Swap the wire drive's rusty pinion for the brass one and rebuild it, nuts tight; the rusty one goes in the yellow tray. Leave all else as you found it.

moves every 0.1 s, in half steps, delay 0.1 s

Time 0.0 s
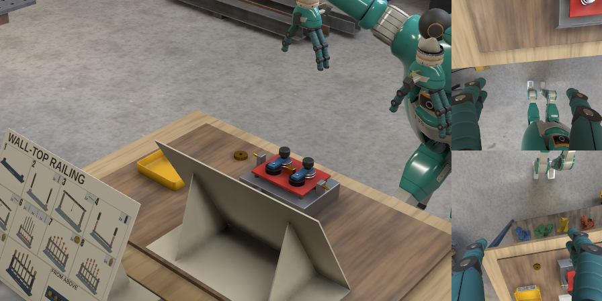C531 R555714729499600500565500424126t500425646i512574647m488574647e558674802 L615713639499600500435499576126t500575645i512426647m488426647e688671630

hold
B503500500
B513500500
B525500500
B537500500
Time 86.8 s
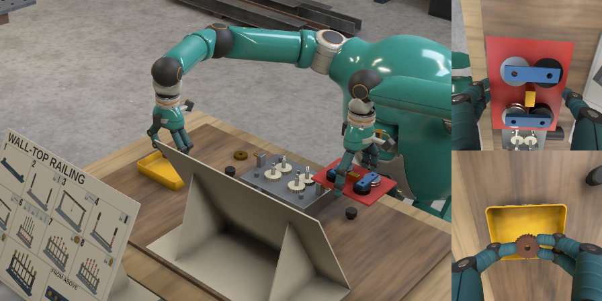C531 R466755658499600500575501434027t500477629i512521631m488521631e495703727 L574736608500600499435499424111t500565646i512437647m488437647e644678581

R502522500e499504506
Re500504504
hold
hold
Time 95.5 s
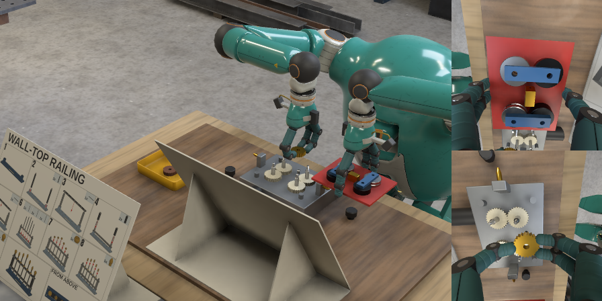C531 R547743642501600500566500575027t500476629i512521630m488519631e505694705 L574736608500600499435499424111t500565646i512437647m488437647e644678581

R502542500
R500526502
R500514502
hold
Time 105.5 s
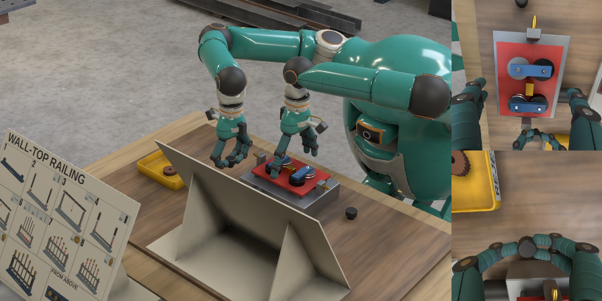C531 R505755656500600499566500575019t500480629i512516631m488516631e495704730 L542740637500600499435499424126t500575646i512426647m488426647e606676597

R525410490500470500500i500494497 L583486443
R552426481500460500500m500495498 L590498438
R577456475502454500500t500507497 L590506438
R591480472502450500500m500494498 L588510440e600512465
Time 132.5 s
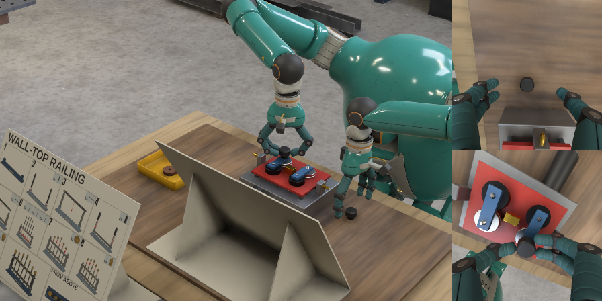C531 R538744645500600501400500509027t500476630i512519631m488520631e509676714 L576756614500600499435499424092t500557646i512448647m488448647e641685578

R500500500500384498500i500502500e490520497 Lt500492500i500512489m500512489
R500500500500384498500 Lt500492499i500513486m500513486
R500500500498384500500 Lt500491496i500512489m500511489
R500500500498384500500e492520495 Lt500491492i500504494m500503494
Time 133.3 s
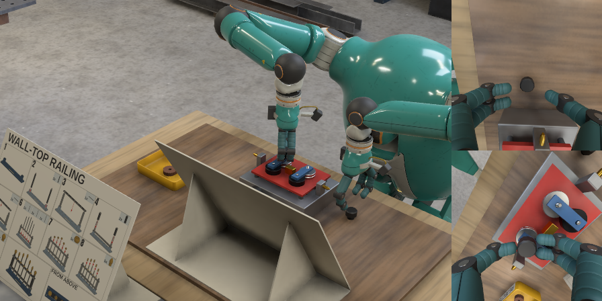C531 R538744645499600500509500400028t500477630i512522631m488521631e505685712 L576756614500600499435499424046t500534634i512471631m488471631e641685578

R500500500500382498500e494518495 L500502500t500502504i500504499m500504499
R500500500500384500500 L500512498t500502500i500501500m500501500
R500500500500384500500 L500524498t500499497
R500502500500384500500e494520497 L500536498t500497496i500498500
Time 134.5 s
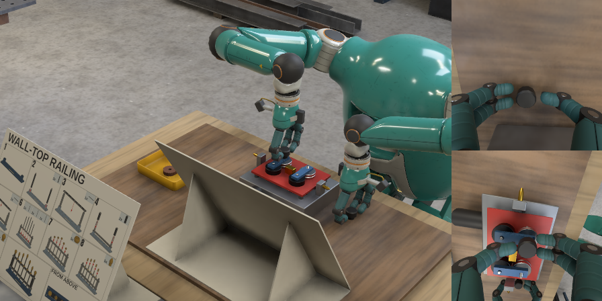C531 R538744645501600500539500592028t500477630i512522631m488521631e501698710 L576766614500600499435500424038t500528629i512473631m488473631e639689577

R500498500500392500500e498512496
R500500500500432500500
R500500500500476500500
hold
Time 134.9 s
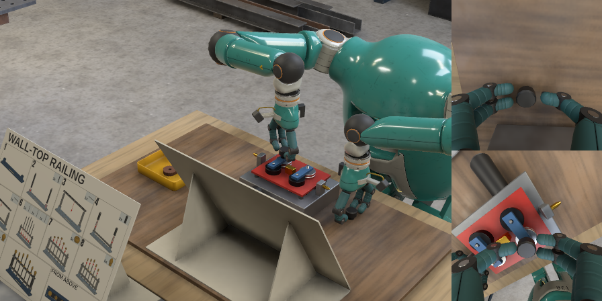C531 R538743645501600500468500595028t500477630i512522631m488521631e501700709 L576766614500600499435499424038t500528629i512473631m488473631e639689577

hold
Rt500505500i500496500m500496500
R500500500500502500500i500495500m500495500
R500500500500504500500t500501500i500495500m500495500
R500502500500508500500t500499500i500495500m500495500
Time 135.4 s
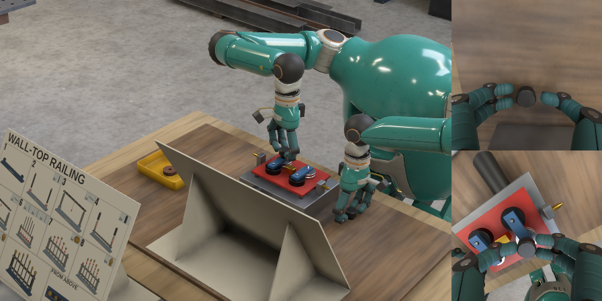C531 R538743645501600500467500594023t500479630i512519631m488519631e501700709 L576766614500600499435499424038t500528629i512473631m488473631e639689577

R500502500500520500500i500495500m500500499
R500500500500536500500i500499500m500499499
R500500500500570500500t500508496i500496498m500494497e502488504
R502500500500600500500t500514492i500492495m500488494
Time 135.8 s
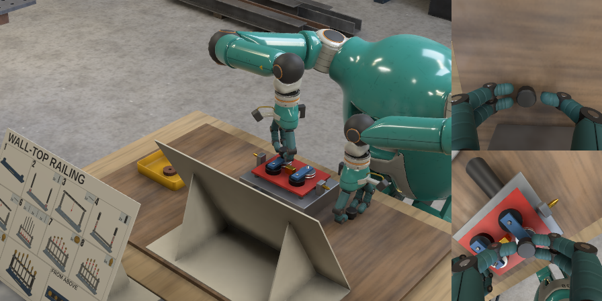C531 R538744645501600500478500598021t500478630i512515631m488518631e501700709 L576766614500600499435499424038t500528629i512473631m488473631e639689577

R502500500500614500500t500514492i500490494m500488494
R502500500500616500500t500515492i500489494m500487494e504480504
R502498500500616502500t500516491i500488493m500486493
R502498498500616502500t500517489i500487492m500484492
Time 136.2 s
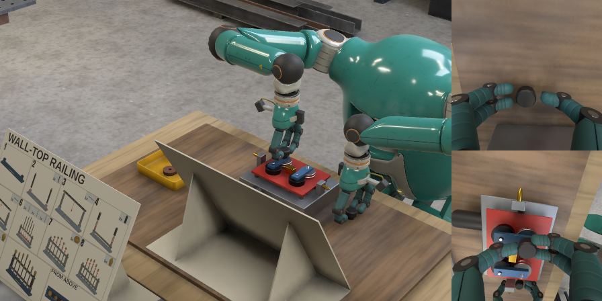C531 R538744645501600499560500580017t500481628i512514630m488516630e502697710 L576766614500600499435500424038t500528629i512473631m488473631e639689577

R502498498500616500500i500486492e504480504
R502498498500616500500t500518489i500484492m500483492
R500498498500618502500
R500498498500618502500e508476501
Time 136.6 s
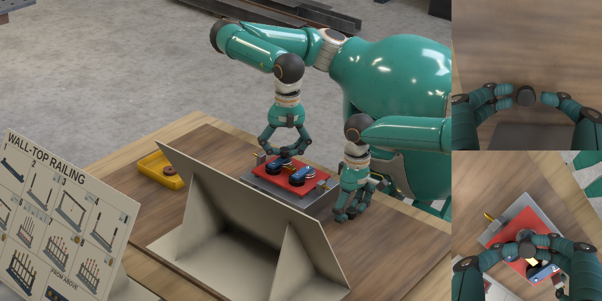C531 R538744645500600499600500505016t500482628i512514630m488516630e502693711 L576766614500600499435499424038t500528629i512473631m488473631e639689577

R500498498500616500500
R498498498500616500500
R498498496502616502500e510478497 L500500500
R498498498502618502500
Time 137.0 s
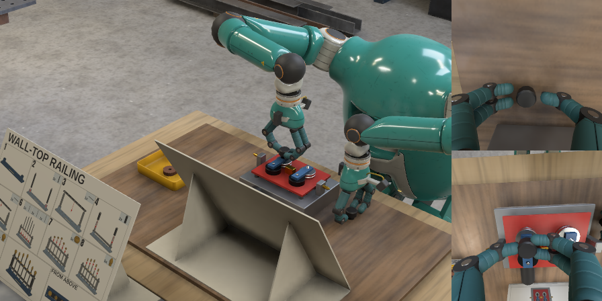C531 R538744645500600499568500426016t500481629i512514630m488516630e503689712 L576766614500600499435499424038t500528629i512473631m488473631e639689577

R498498498500618500500
R496498498500618500500e508478505
R496498498502618500500
R496498500502616502500
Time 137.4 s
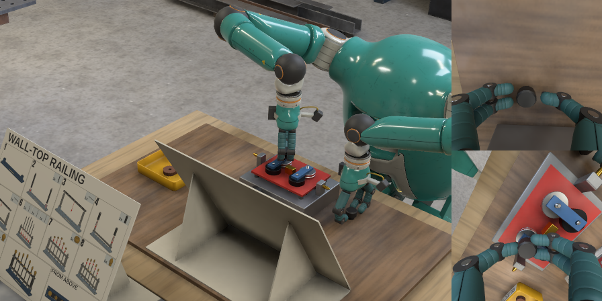C531 R538744645500600500485500401016t500481629i512514630m488515630e505684712 L576766614500600499435499424038t500528629i512473631m488473631e639689577

R496500500502618500500e510476505
R496500500500618500500
R496498502500618500500
R498498502502616500500e512474505
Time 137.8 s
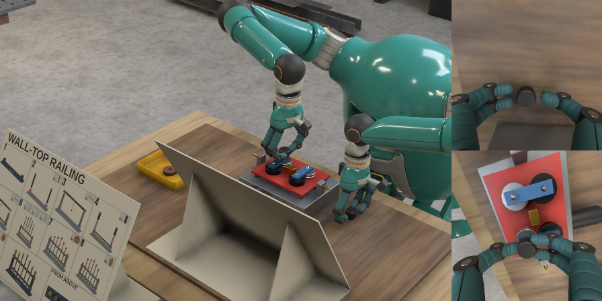C531 R538744644500600500414500449016t500481629i512513630m488516630e507679713 L576766614500600499435499424038t500528629i512473631m488473631e639689577

R498500502502618500500
R498500502502614500500
R498498502502584500500
R500500500500468500500e498504500
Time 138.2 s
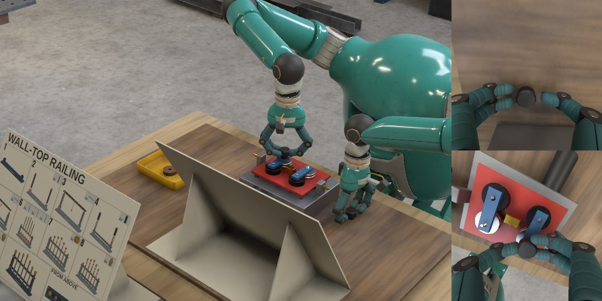C531 R538744644501600500405501532016t500481629i512513630m488516630e510675714 L576766614500600499435499424038t500528629i512473631m488473631e639689577

hold
hold
hold
hold
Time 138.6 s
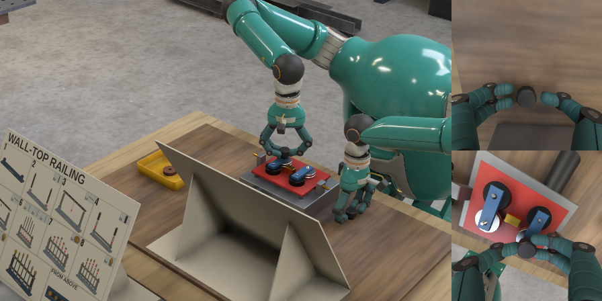C531 R538744644500600501402500519016t500481629i512514630m488515630e510675713 L576766614500600499435499424038t500528629i512473631m488473631e639689577

Rt500512494i500490495m500490496 Lt500495500i500505500m500505500
R500500500500496500500t500502499i500498499m500498499
Rt500499500i500501500m500501500 Li500505500m500505500
Rt500498500i500502500m500502500 Lt500497500i500505500m500505500
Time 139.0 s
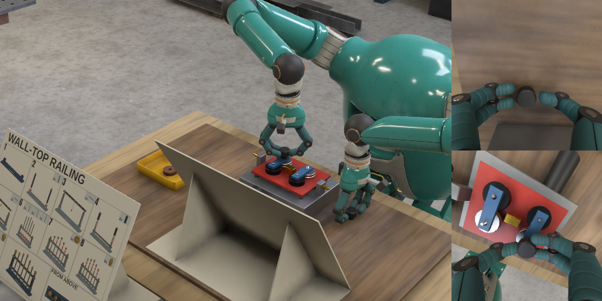C531 R538744644500600501402500519017t500480630i512514631m488515631e510675713 L576766614500600499435499424032t500525629i512477631m488476631e639689577

Rt500497500i500503500m500503500 Li500505500m500505500
R500500500t500495500i500507500m500507500 Lt500498500i500505500m500505500
Rt500487500i500516499m500514499 Lt500497500i500505500m500505500
R500498500t500491501i500512500 L500498500t500496500i500505500m500505500
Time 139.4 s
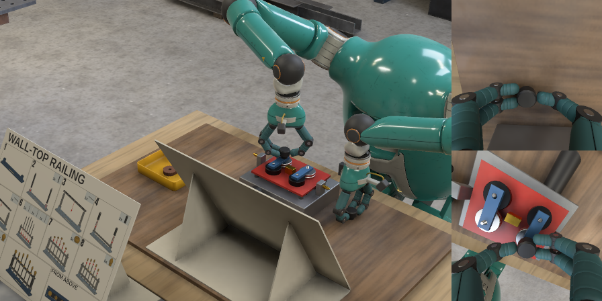C531 R538744644500600501402500518025t500477630i512518631m488519631e509675713 L576766614500600499435499424024t500522629i512482631m488482631e639689577

R500486500t500495501m500507500 L500486500t500501500i500500499m500505500
R500468500t500501500i500502500 L500468500t500499499i500501499m500501499
R495446508500498500500t500501499 L500444500t500495497i500504498m500502498
R490432519500496500500 L500424500500498500500t500493497m500503498
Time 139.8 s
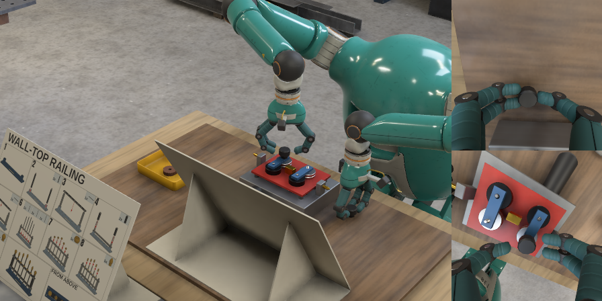C531 R538741644500600501402500518044t500468630i512529631m488530630e510674714 L576764614500600499435500424021t500522630i512484631m488485631e640688577

R474442544500494500500 L498410502500482500500
R458462568500490500500 L493406507500464500500t500494498i500505498m500505498e504458518
R450476582500488500500e478500590 L474416522500446500500i500506498e478452524
R450482584500486500500e482504593 L454434538500434498500m500506498e449456530
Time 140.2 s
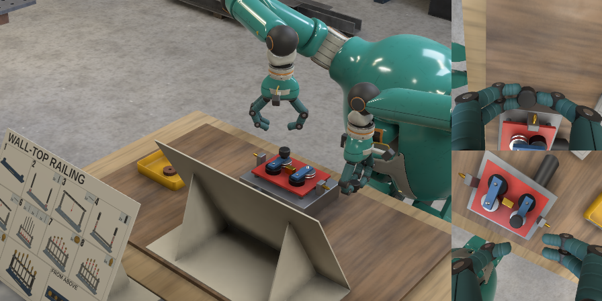C531 R532728654500600500401500513044t500469629i512530631m488530631e508671725 L575744614500600499446499416019t500520629i512484631m488485631e642680580

R448486586500486500500e486512593 L435462552500424500500t500493497i500507497m500506497e426462538
R448490584502486498500e488520589 L426488560500422500500t500492496m500507497e416468543
R451488580502486500500e494518584 L426496560500428500500
R455488574500490500500 L433502554500440500500m500506497
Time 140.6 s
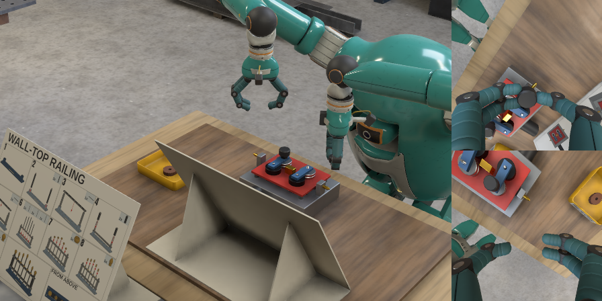C531 R521725673501600500400501502044t500469629i512530631m488530631e505674746 L563735625501600499498500400018t500520629i512485631m488485630e627672588

R462490563500492500500 L452518538500456500500
R469492549502494500500 L470530523500472502500
R479494532502496500500 L487532509500486502500
R488496521 L498524502
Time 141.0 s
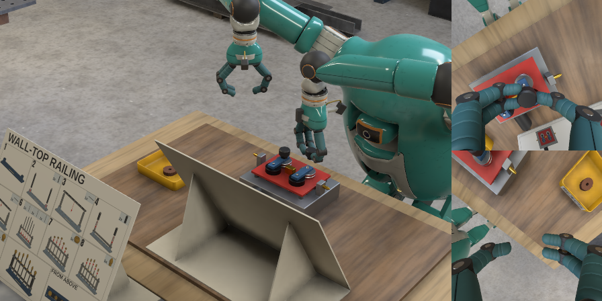C531 R512722687500600500400500495044t500469629i512530631m488530631e505678760 L551738634501600499532499405018t500520629i512485631m488485630e615670595

R495498512 L500512500
L500504500
hold
hold
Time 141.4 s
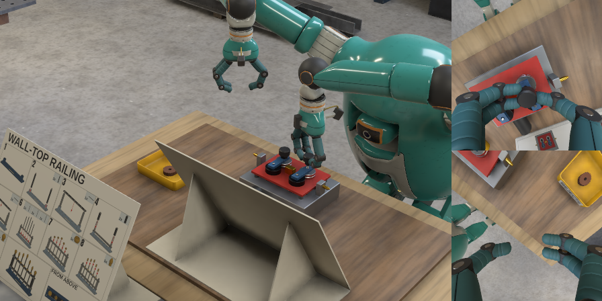C531 R510722690500600500400500495044t500469629i512530631m488530631e505679763 L551741634501600500534499406018t500520629i512485631m488485630e614671595

hold
hold
R498500498
hold
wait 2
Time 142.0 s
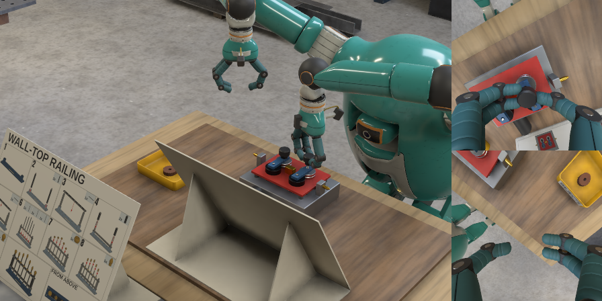C531 R510722690500600500400500495044t500469629i512530631m488530631e505679763 L551741634501600500534499406018t500520629i512485631m488485630e614671595

hold
L500504502
L500506502
L500506500
L500506500
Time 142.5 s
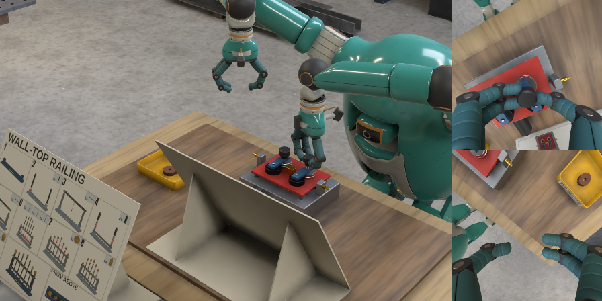C531 R510722690500600500400500495044t500469629i512530631m488530631e505679763 L551742634501600500534499406018t500520629i512485631m488485630e614671595

L500506500
L500506500
L500506500
L500506500
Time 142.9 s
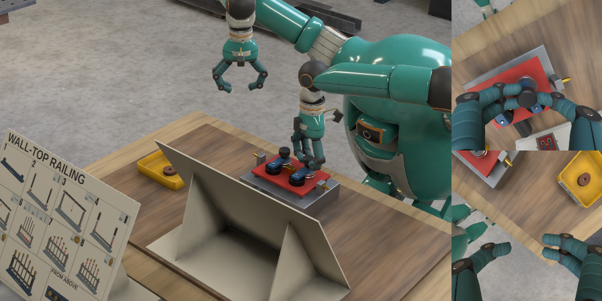C531 R510722690500600500400500495044t500469629i512530631m488530631e505679763 L551743634501600500534499406018t500520629i512485630m488485630e613672595

R500502500
hold
R500500500
hold
L500502498500508500500
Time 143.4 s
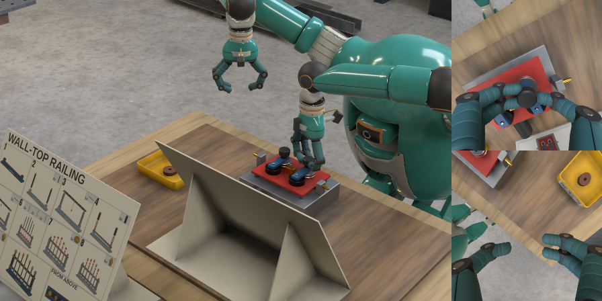C531 R510722690500600500400500495044t500469629i512530631m488530631e505679763 L551744634501600500534499406018t500520629i512485630m488485630e613672595

L500502498500524500500
L500502498500550500500
L500502498500582500500
L500502498500604500500e497518490
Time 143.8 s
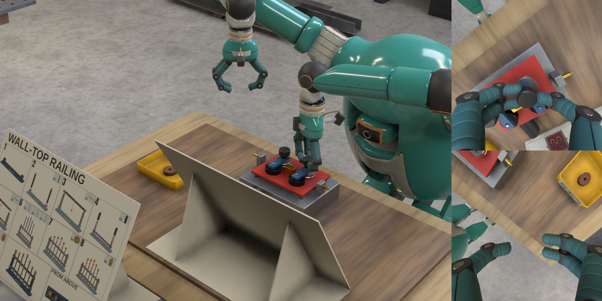C531 R510722690500600500400500495044t500469629i512530631m488530631e505679763 L551744634500600500515500401018t500520629i512485630m488485630e613673594

L500502498500610500500
L500502498500610500500
L500502498500612498500
L500502498500612498500
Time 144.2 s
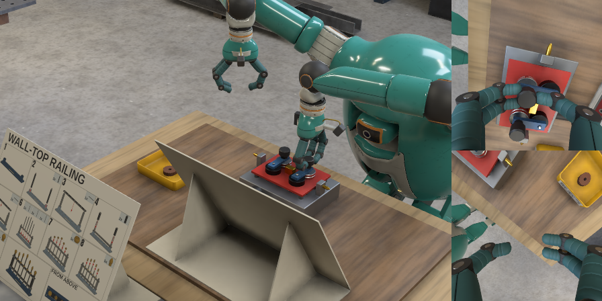C531 R510722690500600500400500495044t500469629i512530631m488530631e505679763 L551744635500600499439499421018t500520629i512485630m488485630e612678591

L500502498500612500500e497520492
L500502498500610500500
L500502498500610500500
L500502498502610500500
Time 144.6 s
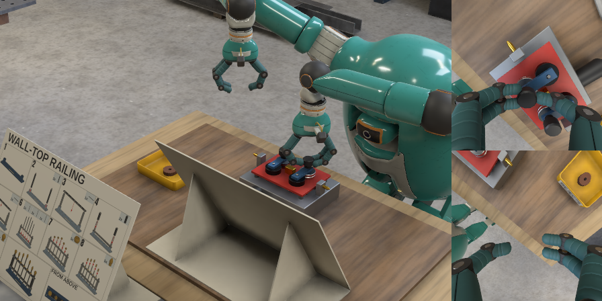C531 R510722690500600500400500495044t500469629i512530631m488530631e505679763 L551744635500600499400500494018t500520629i512485630m488485630e611683589

L500502498502612500500t500493498i500507497m500507497e499516494
L500502498500612500500
L500502498500610500500
L500502498500610498500
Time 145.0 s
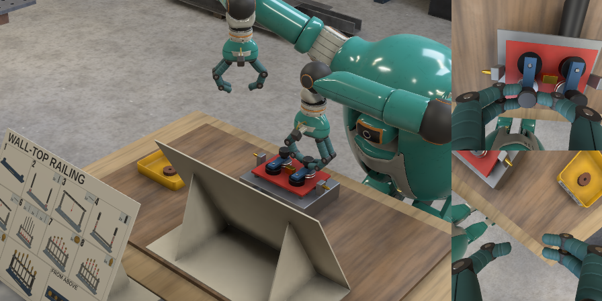C531 R510722690500600500400500495044t500469629i512530631m488530631e505679763 L551744635499600500429499571018t500520629i512485630m488486630e611687588

L500502498500610498500
L500502498500610500500e496518496
L500502498500612500500
L500502498500612498500
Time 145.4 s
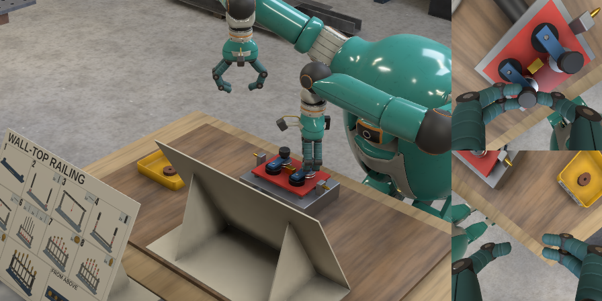C531 R510722690500600500400500495044t500469629i512530631m488530631e505679763 L551744635499600501505499600018t500520629i512485630m488486630e609692586

L500502498500610498500e496514498
L500502498500610500500
L500502498500612500500
L500500498500610498500
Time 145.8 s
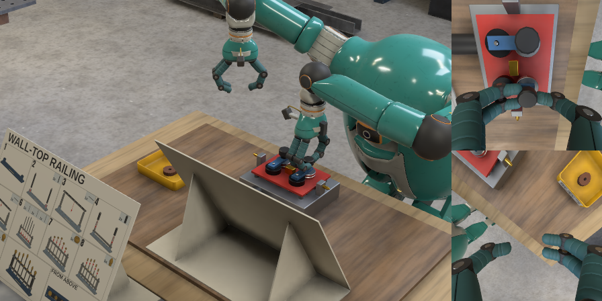C531 R510722690500600500400500495044t500469629i512530631m488530631e505679763 L551744635500600501578500563018t500520629i512485630m488486630e608696586

L500498498500610498500e496510500
L502496496500610500500
L502496496500610500500
L500496496500586500500
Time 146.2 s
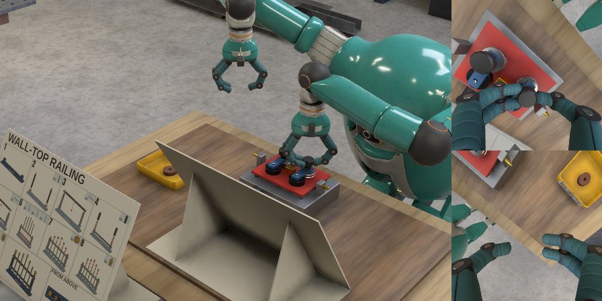C531 R510722690500600500400500495044t500469629i512530631m488530631e505679763 L551744635500600500599500484018t500520630i512485631m488486631e607699586

L500496496500542500500
hold
hold
L500500500500500500500
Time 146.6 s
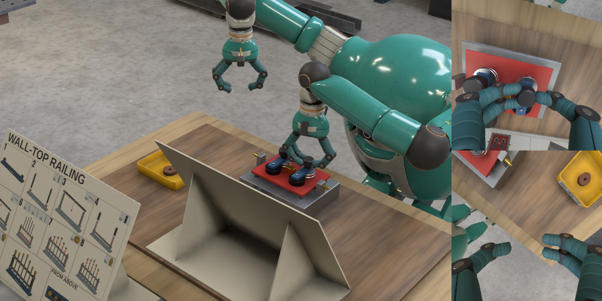C531 R510722690500600500400500495044t500469629i512530631m488530631e505679763 L551744635501600500585500447018t500520630i512484631m488485631e606701586

hold
hold
hold
L500500500500500500500
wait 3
Lt500493496
L500498498500496500500t500497498i500503498m500503498
L500496496500488500500t500501500i500500501m500500501
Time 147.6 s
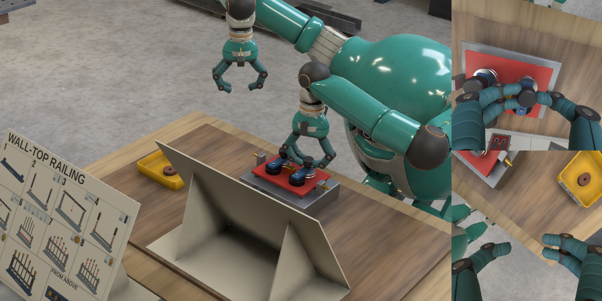C531 R510722690500600500400500495044t500469629i512530631m488530631e505679763 L551744635501600500585500447018t500520630i512485631m488485631e606701586

L500496496500478500500t500502500i500498500m500498500
L500498496500462500500t500503500i500497500m500497500
L500500496500428500500t500504500i500496499m500496499
L500500498500398502500t500503500
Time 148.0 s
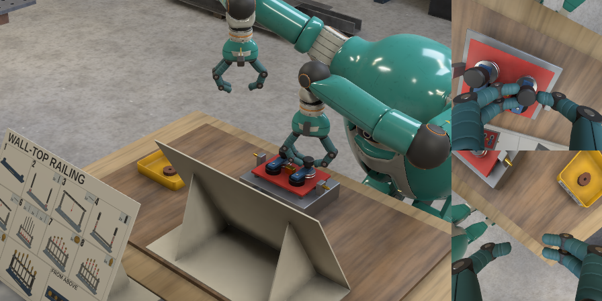C531 R510722690500600500400500495044t500469629i512530631m488530631e505679763 L551743634501600500595499468024t500523630i512481631m488482631e606701586

L500498500500384502500t500501500i500498499e510480499
L500500502500382500500i500498500m500497500
L500500502500382500500t500499500m500498500
L500500500500382500500e506480503
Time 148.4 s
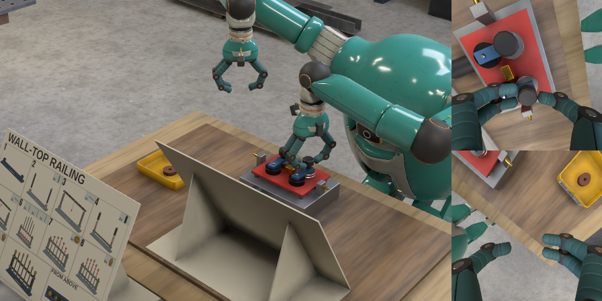C531 R510722690500600500400500495044t500469629i512530631m488530631e505679763 L551743634500600501591499542028t500524630i512479631m488480631e608697586

L500500500500382502500t500499500
L500500500500382502500
L500500500500382502500e508478503
L500500500500382500500
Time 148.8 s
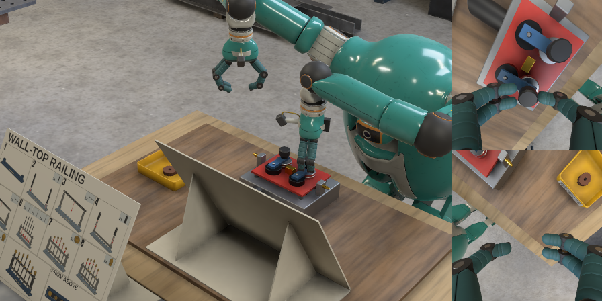C531 R510722690500600500400500495044t500469629i512530631m488530631e505679763 L551743634499600501513499599028t500524630i512478631m488478631e609694586

L500500502500380500500t500499499
L500500500500380500500t500498499
L500500500500382500500t500499500e505476507
L500500500498382500500
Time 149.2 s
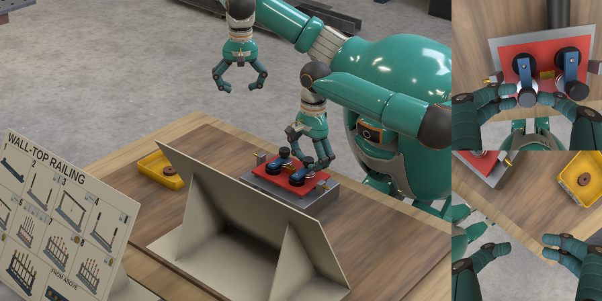C531 R510722690500600501400500495044t500469629i512530631m488530631e505679763 L551743634499600500430499571028t500523629i512478631m488478631e610689587

L500500500498384500500
L500502500500384502500e505476509
L500500502500382502500
L502500502500382500500
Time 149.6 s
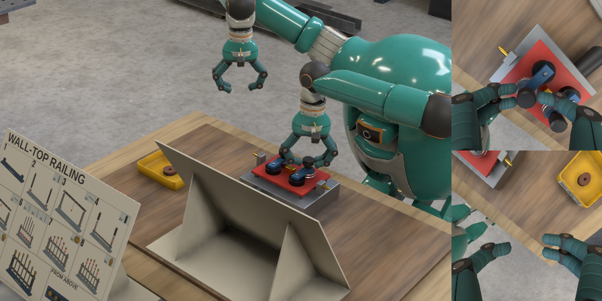C531 R510722690500600501400500495044t500469629i512530631m488530631e505679763 L551744634499600499401499490027t500523630i512478631m488478631e611684589

L500500500500382500500
L500500500500382500500e505472512
L500500500500382500500
L500500502500382500500
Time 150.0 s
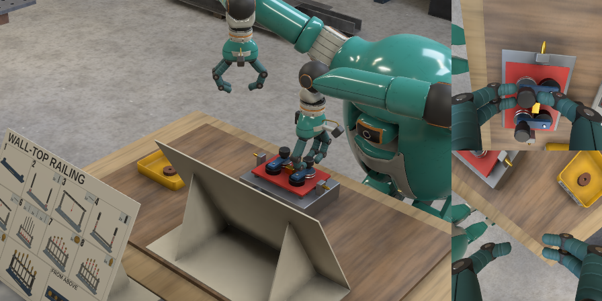C531 R510722690500600500400500495044t500469629i512530631m488530631e505679763 L551743634500600499446500416027t500523630i512478631m488478631e612679591

L500500500498382500500
L500500500498390500500
L500500500500430500500
hold
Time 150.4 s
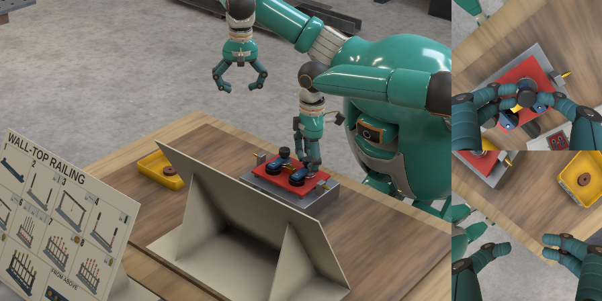C531 R510722690500600500400500495044t500469629i512530631m488530631e505679763 L551744634501600499525499403027t500523630i512478631m488478631e613674594

L500500500
hold
Lt500496500i500504500m500505500
Lt500495500i500505500
L500500500500502500500t500500499i500505500m500505500
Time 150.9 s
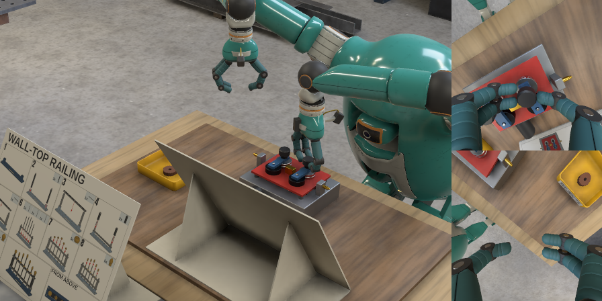C531 R510722690500600500400500495044t500469629i512530631m488530631e505679763 L551744634501600500529500404024t500521630i512480631m488480631e613673594

L500500500500504500500i500505500m500506500
L500500502500508500500t500501499i500501499m500501499
L500500500500520500500t500496498i500502498m500502498e500498502
L500500498500536500500t500493498i500503498m500503498
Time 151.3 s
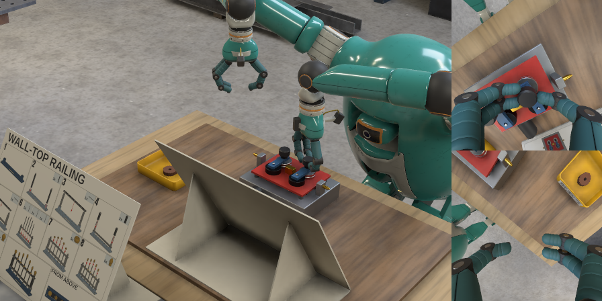C531 R510722690500600500400500495044t500469629i512530631m488530631e505679763 L551744635501600500524500403022t500522630i512483631m488483631e613674594

L500500500500570500500
L500500500500602500500t500494498i500504499m500505498
L500500500500616500500i500505499
L500500500500618500500t500493497i500506498m500506497e497520490
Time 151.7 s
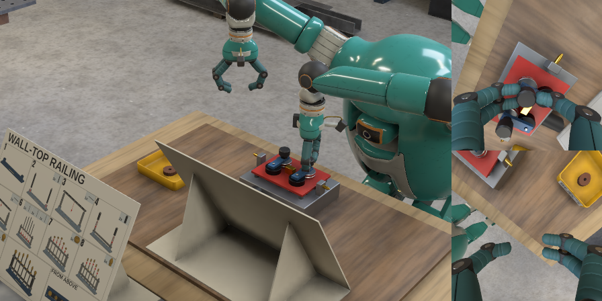C531 R510722690500600500400500495044t500469629i512530631m488530631e505679763 L551744634500600499465499406020t500520629i512483630m488483631e612676592

L500500500500618500500i500506497m500507497
L500500500500618500500i500506497
L500500498500618498500
L500500498500618498500e497520492
